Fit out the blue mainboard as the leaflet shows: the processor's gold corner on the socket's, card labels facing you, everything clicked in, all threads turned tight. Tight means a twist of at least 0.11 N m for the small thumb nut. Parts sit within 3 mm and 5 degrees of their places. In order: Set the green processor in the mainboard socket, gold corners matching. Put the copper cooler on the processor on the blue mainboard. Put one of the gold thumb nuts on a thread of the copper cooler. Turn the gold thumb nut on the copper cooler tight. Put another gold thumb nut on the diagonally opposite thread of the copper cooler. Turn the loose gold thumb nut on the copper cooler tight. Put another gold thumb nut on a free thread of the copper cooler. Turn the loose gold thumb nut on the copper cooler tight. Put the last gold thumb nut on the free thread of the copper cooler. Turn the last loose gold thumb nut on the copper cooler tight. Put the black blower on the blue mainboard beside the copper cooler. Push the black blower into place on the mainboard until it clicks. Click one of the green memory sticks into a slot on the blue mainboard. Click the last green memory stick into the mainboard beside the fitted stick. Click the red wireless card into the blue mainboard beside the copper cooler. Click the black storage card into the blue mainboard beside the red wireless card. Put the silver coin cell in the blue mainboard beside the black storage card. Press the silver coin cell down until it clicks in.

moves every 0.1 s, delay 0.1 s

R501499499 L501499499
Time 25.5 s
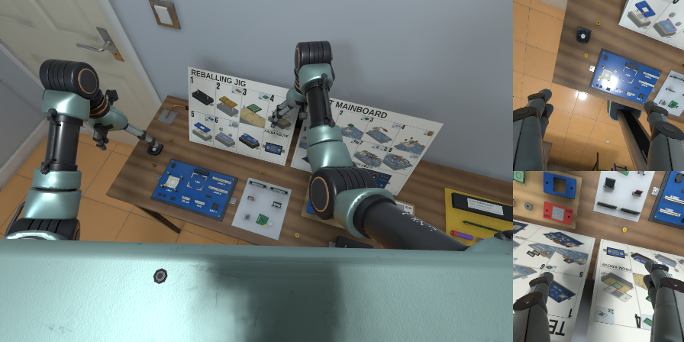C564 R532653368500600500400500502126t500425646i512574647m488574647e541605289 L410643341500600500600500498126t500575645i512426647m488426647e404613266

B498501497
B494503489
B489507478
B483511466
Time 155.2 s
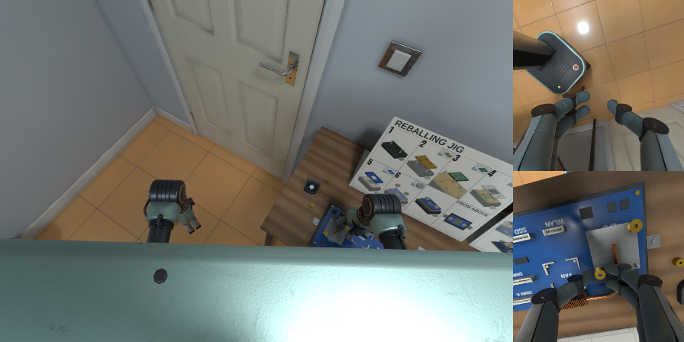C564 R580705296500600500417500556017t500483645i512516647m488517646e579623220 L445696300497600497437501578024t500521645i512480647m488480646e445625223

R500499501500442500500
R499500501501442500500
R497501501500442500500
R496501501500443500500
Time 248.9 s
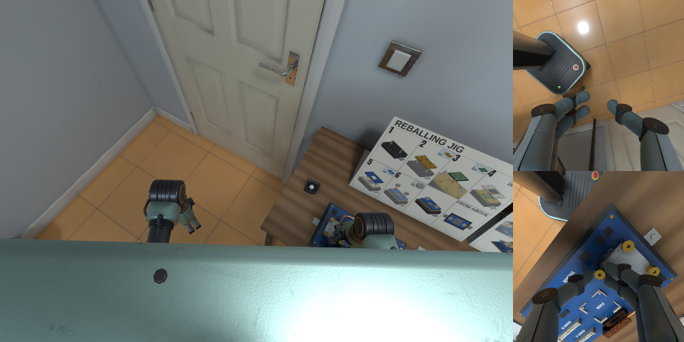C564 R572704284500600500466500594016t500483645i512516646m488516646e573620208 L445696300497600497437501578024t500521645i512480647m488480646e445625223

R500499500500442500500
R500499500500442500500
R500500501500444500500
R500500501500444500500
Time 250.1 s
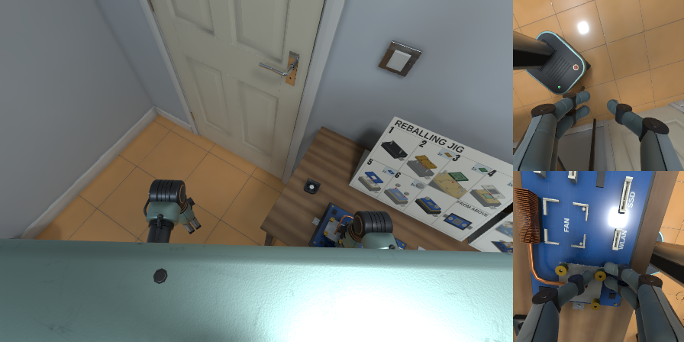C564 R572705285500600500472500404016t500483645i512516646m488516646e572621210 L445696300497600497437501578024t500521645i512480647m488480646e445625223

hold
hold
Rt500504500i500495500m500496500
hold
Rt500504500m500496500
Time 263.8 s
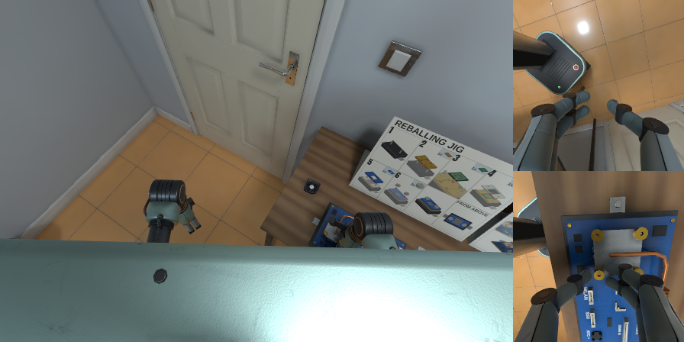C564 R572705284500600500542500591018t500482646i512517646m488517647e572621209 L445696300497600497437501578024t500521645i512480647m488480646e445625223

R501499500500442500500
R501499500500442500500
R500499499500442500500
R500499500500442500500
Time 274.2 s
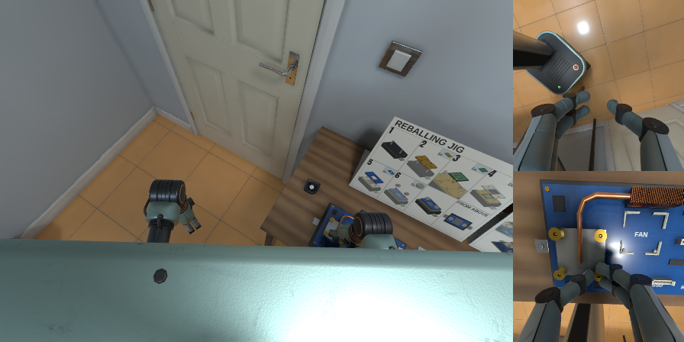C564 R572705284500600500590500455004t500485645i512505646m488508647e572621209 L445696300497600497437501578024t500521645i512480647m488480646e445625223

R499487497t500496499i500504499m500504499
R499482497t500495500i500511500m500509499
R500479500t500498500m500508500
R500481500i500508501
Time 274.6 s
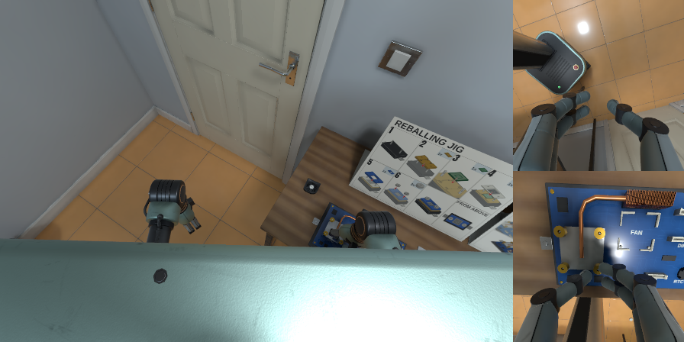C564 R572700284500600500590500456013t500481645i512510645m488513646e573620207 L445696300497600497437501578024t500521645i512480647m488480646e445625223

R500489500
hold
hold
hold
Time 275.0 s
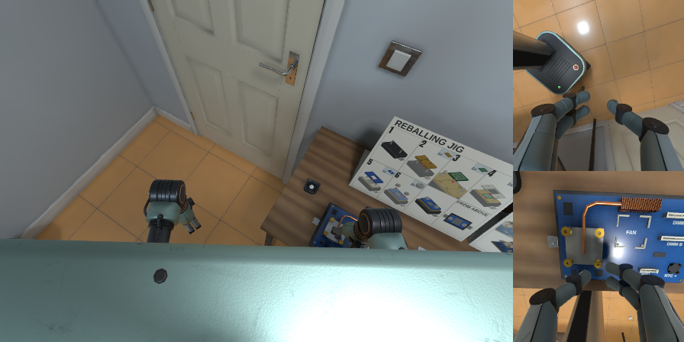C564 R572695284500600500590500456020t500481645i512518646m488518646e574619206 L445696300497600497437501578024t500521645i512480647m488480646e445625223

hold
R500502499500491500500
R500505499500480500500
R499508499500468500500
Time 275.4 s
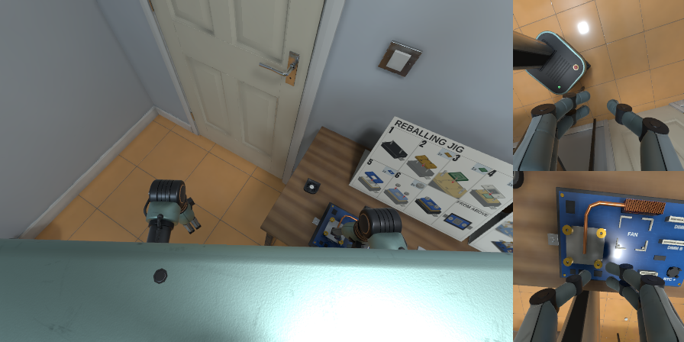C564 R572696284500600500594500465020t500481645i512518646m488518646e574619206 L445696300497600497437501578024t500521645i512480647m488480646e445625223

R499510499500460500500
R500511500500457500500
R500512500500460500500
R500511500501473500500
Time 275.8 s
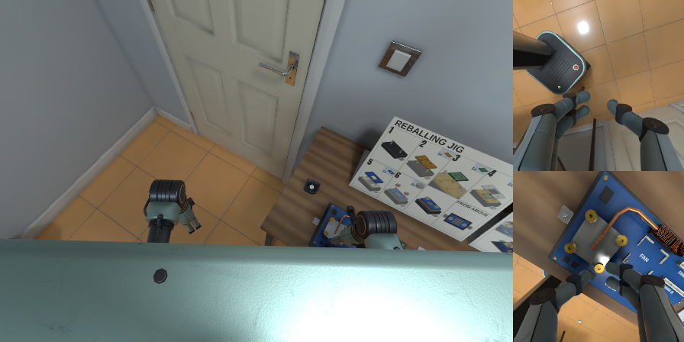C564 R572701284500600500598500522020t500481645i512518646m488518646e573620207 L445696300497600497437501578024t500521645i512480647m488480646e445625223

R500509499501486500500
R500507499
R499504500500499500500
R499502499
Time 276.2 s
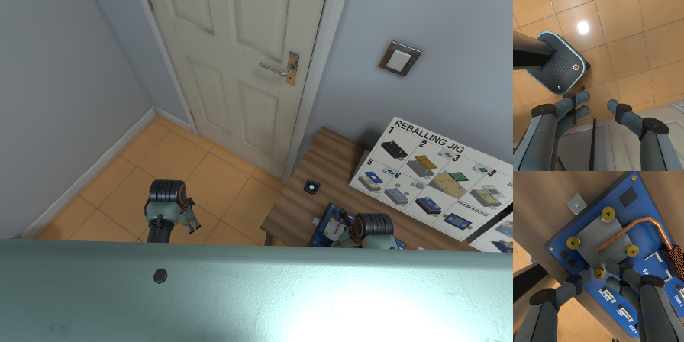C564 R572705284500600500591500540020t500481645i512518646m488518646e572620208 L445696300497600497437501578024t500521645i512480647m488480646e445625223

Rt500503500i500497500m500496500
Rt500504500i500496500
Rt500504500m500495500
Rt500504500i500496500m500495500
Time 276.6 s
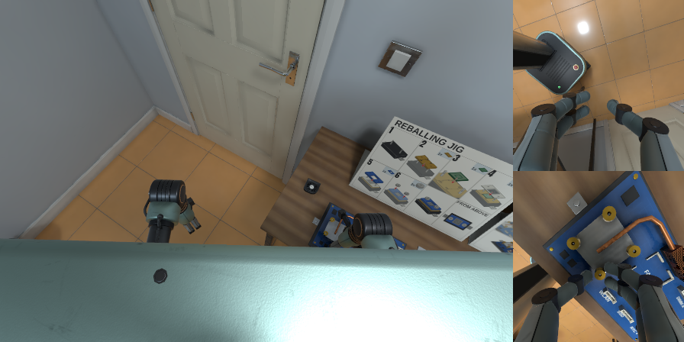C564 R572705284500600500592500540015t500484645i512515646m488515646e572621209 L445696300497600497437501578024t500521645i512480647m488480646e445625223

Rt500504500i500496500m500496500
Rt500504500m500495500
Rt500499500i500501500m500495500
Rm500495500
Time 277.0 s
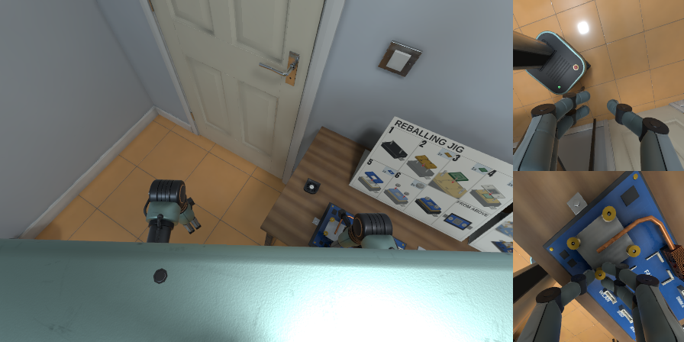C564 R572705284500600500592500540008t500487646i512513647m488510647e572621209 L445696300497600497437501578024t500521645i512480647m488480646e445625223

Rm500495500
Rt500504499i500497499m500498499
Rt500509497i500493498m500496497
Rm500496497
R500499500500503500500t500508497i500494498m500496498
R500499500500519500500t500509496i500492497m500495498
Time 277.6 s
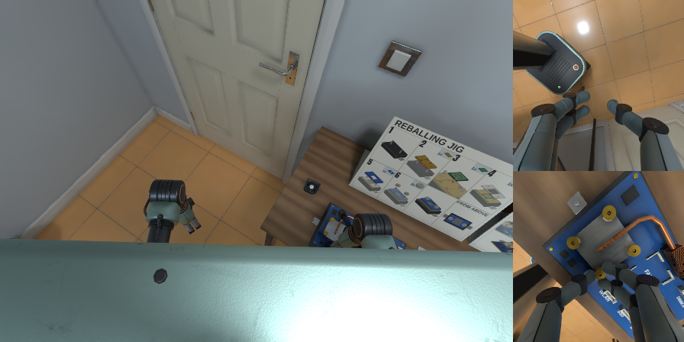C564 R572705283500600500592500540005t500488645i512513646m488506645e572621209 L445696300497600497437501578024t500521645i512480647m488480646e445625223

R501499500500537500500t500511495i500491496m500494497
R501499500500545500500i500491497m500495498
R501500500500543499500t500512495
R501500499500527499500t500514494i500491497m500497499
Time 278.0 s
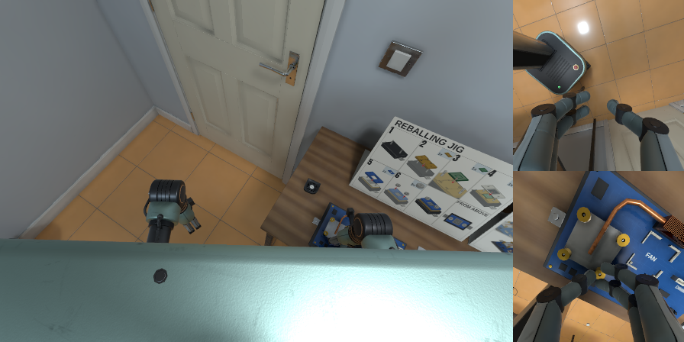C564 R572705284499600500600501496001t500488645i512511645m488503644e572621209 L445696300497600497437501578024t500521645i512480647m488480646e445625223

Rt500515493i500491496m500493497
R502499498500502500500t500516493i500490496m500492496
hold
hold
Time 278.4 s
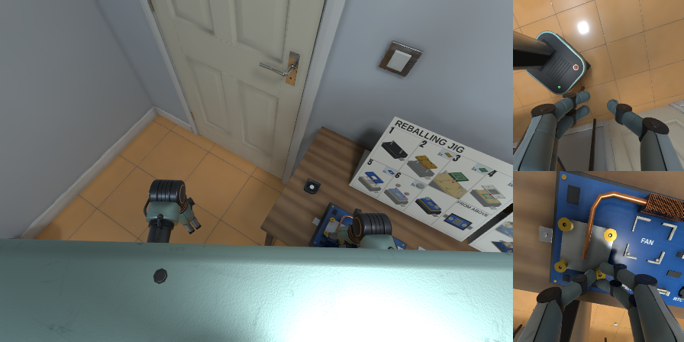C564 R572705284500600500596500472001t500488645i512510646m488504645e572621209 L445697300497600497437501578024t500521645i512480647m488480646e445625223

Rt500515493
R501498498t500510495i500495497m500497498
R501496498t500500499i500502500m500507501
R502494498t500493500i500508501m500513502
R502487498t500493501i500508501m500513502
R500481498t500494500m500510501
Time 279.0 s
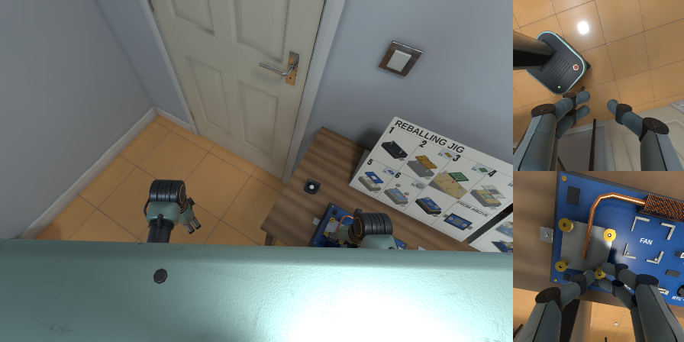C564 R572704284500600500596500472009t500486645i512513646m488510645e572620208 L445696300497600497437501578024t500521645i512480647m488480646e445625223

R499480499t500497500m500504500
R500481500t500499500i500501500m500501500
R500488500
hold
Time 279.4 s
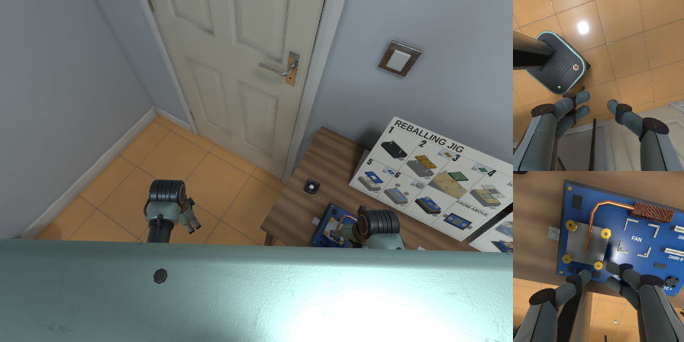C564 R572696284500600500596500472021t500480645i512519647m488518646e574619206 L445696300497600497437501578024t500521645i512480647m488480646e445625224

hold
hold
hold
R498499505500501500500t500492500i500508500m500509500
R495499514500502500500t500483500i500517500m500517500
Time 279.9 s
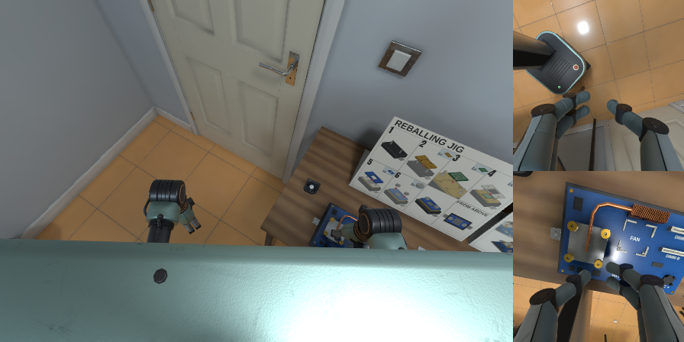C564 R572695284500600500596500472022t500480645i512519647m488519647e574619206 L445696300497600497437501578024t500521645i512480647m488480646e445625223

R491499527500503500500t500479500i500521500m500521500
R488499539500504500500
R484499551500505500500
R482499557500505500500
